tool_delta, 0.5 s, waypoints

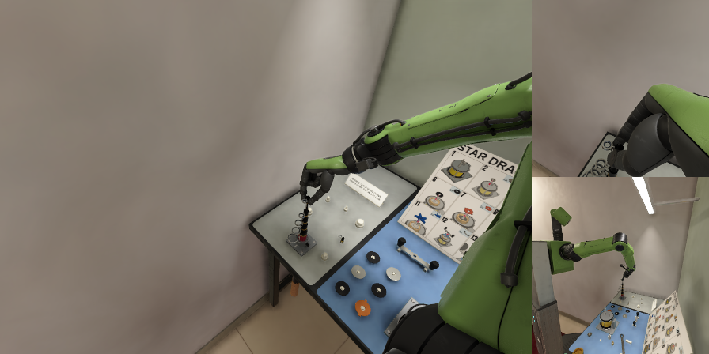R 99 500 433, -30 91 -30, -74 -3 67, 0, tips 16 36 124, 16 56 126, 6 45 62, -10 43 55. Base. Head -27 44. Camera 709, -1 70 71, 100 2 0

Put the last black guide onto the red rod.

R494499512492506519500t501511497i502488496m500500500r500499501 B500500499 E501498
